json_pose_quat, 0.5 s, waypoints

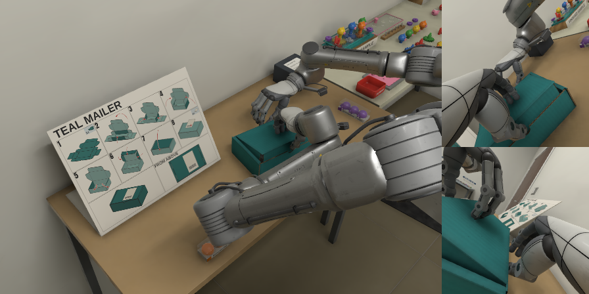R 671 -10 54, -6 53 -85, 9 85 52, 20, tips 16 33 134, 25 69 136, 7 69 135, -11 70 132. L 539 6 94, 22 -6 -97, -93 28 -23, 50, tips 13 -18 134, 25 -84 136, 6 -84 135, -11 -78 131. Base. Camera -121 698 916, 61 -41 -68, -56 -83 0
{"right": {"position": [0.671, -0.010, 0.054], "rotation": [0.042, -0.037, -0.961, -0.272], "gripper": 0.020, "thumb": [0.016, 0.033, 0.134], "index": [0.025, 0.069, 0.136], "middle": [0.007, 0.069, 0.135], "ring": [-0.011, 0.070, 0.132]}, "left": {"position": [0.539, 0.006, 0.094], "rotation": [0.072, -0.595, 0.795, -0.089], "gripper": 0.050, "thumb": [0.013, -0.018, 0.134], "index": [0.025, -0.084, 0.136], "middle": [0.006, -0.084, 0.135], "ring": [-0.011, -0.078, 0.131]}, "base": [0.000, 0.000, 0.000]}

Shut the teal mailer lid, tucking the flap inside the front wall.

{"right": {"position": [0.686, -0.070, 0.092], "rotation": [0.042, -0.035, -0.961, -0.272], "gripper": 0.022, "thumb": [0.016, 0.031, 0.134], "index": [0.025, 0.070, 0.136], "middle": [0.007, 0.071, 0.135], "ring": [-0.011, 0.071, 0.132]}, "left": {"position": [0.537, 0.008, 0.082], "rotation": [0.013, -0.579, 0.815, -0.009], "gripper": 0.049, "thumb": [0.012, -0.018, 0.134], "index": [0.025, -0.082, 0.136], "middle": [0.007, -0.083, 0.135]}}
